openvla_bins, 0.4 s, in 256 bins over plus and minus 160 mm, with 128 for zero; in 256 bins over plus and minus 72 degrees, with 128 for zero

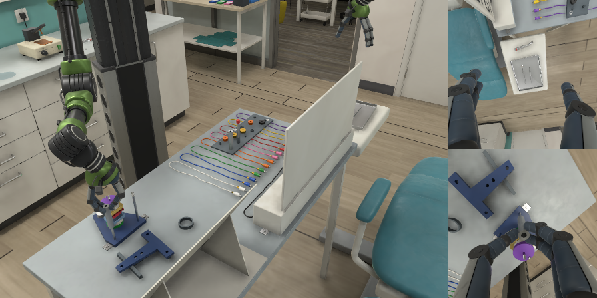R -341 167 1142, -4 85 52, -97 9 -22, 6, tips 0 -13 144, 12 11 146, -12 10 146. L 520 -444 1570, 2 83 56, -63 -42 65, 126, tips 0 75 145, 12 -74 147, -12 -74 147. Base. Camera 909, -3 -83 -55

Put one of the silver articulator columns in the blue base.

129 158 148 128 128 128 0 128 128 128 128 128 128 128 128 128 128 128 128 128 128 128 255 128 128 128 128 128 128 128 128 128 128 128 128
